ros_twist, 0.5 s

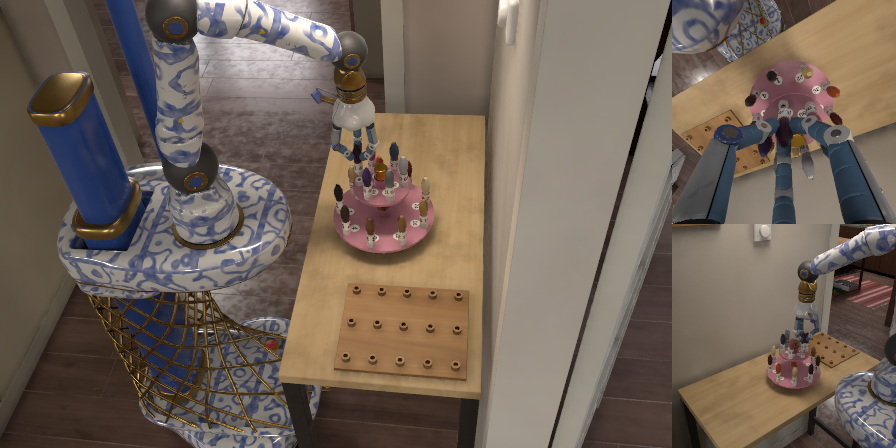R 383 122 1046, 0 0 -100, 83 56 0, 14, tips 0 -15 146, 13 8 146, -13 7 146. Base. Camera 601 -1028 2070, -16 67 -73, 99 15 -9

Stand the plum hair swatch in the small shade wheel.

twist: {linear: {x: 0.000, y: -0.002, z: -0.018}, angular: {x: 0.00, y: 0.00, z: 0.00}}
gripper: {position: 0.000}
thumb: {thumb_x: 0.000, thumb_y: 0.000, thumb_z: 0.000}
index: {index_x: 0.000, index_y: 0.000, index_z: 0.000}
middle: {middle_x: 0.000, middle_y: 0.000, middle_z: 0.000}
cmd_vel: {linear: {x: 0.000, y: 0.000}, angular: {z: 0.000}}
